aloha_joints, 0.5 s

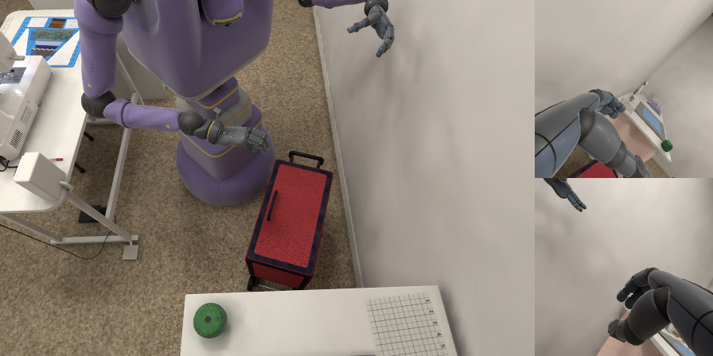R joints -3 32 -21 116 4 -16 27, 469 -178 880, 61 33 -72, 68 25 69, 30, tips 17 18 106, 26 63 106, 7 63 106. L joints 24 26 0 105 83 -62 45, 526 193 1061, -3 -99 -16, -99 1 11, 83, tips 17 11 104, 26 -92 107, 7 -92 107. Torso joints 359. Camera 823 -517 1635, -32 33 -89, 73 68 0
[0.419, 0.453, -0.004, 1.831, 1.448, -1.081, 0.791, 1.00, 0.017, 0.011, 0.104, 0.026, -0.092, 0.107, 0.007, -0.092, 0.107, -0.052, 0.556, -0.362, 2.033, 0.068, -0.275, 0.467, 0.36, 0.017, 0.018, 0.106, 0.026, 0.063, 0.106, 0.007, 0.063, 0.106, 0.359]

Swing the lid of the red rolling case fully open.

[0.409, 0.485, -0.005, 1.887, 1.465, -1.051, 0.809, 1.00, 0.017, 0.011, 0.104, 0.026, -0.092, 0.107, 0.007, -0.092, 0.107, -0.074, 0.546, -0.335, 2.069, 0.073, -0.268, 0.436, 0.36, 0.017, 0.018, 0.106, 0.026, 0.063, 0.106, 0.007, 0.063, 0.106, 0.306]
